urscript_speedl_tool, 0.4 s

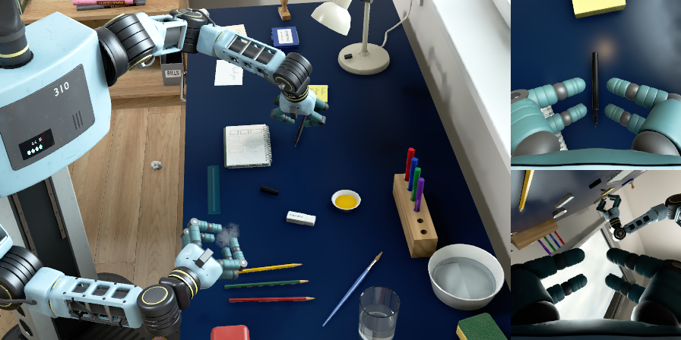R -96 1020 974, 49 9 87, -75 -47 47, 22, tips 19 -19 109, 19 19 109, -19 19 109, -19 -19 109. L 70 1112 1450, 11 91 41, 96 1 -26, 22, tips 19 19 109, 19 -19 109, -19 -19 109, -19 19 109. Camera 1150, -3 66 75, 100 4 0

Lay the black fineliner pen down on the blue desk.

speedl(in_tool([0.000, 0.000, 0.000, 0.00, 0.00, 0.00]), a=5) # right
rq_move(205) # right
set_thumb([0.000, 0.000, 0.000]) # right
set_index([0.000, 0.000, 0.000]) # right
set_middle([0.000, 0.000, 0.000]) # right
set_ring([0.000, 0.000, 0.000]) # right
speedl(in_tool([-0.021, -0.002, 0.043, 0.00, 0.01, -0.01]), a=5) # left
rq_move(205) # left
set_thumb([0.000, 0.000, 0.000]) # left
set_index([0.000, 0.000, 0.000]) # left
set_middle([0.000, 0.000, 0.000]) # left
set_ring([0.000, 0.000, 0.000]) # left
